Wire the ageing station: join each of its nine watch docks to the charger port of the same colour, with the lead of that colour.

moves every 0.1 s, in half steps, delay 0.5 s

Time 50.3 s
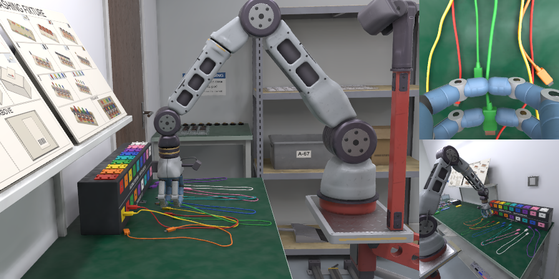C510 R471606594502600505489505401000t519493630i518505631m482514629r482487630e535476590

R486518505
hold
hold
hold
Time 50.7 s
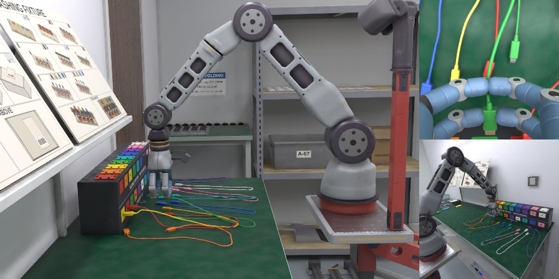C510 R462606608501600502496502400000t519493630i518505631m482514629r482487630e531479598

hold
hold
hold
hold
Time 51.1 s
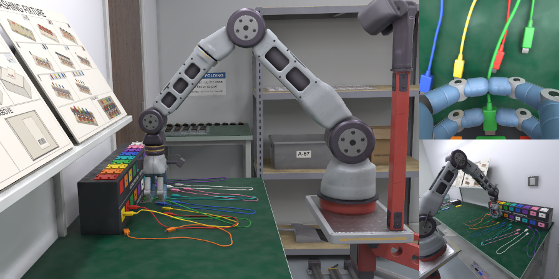C510 R458609610500600502496502400000t519493630i518505631m482514629r482487630e527482599

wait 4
R487500500
R474498501497500500500
R470500500
R474502501
R478508499
R483510499
R484504501
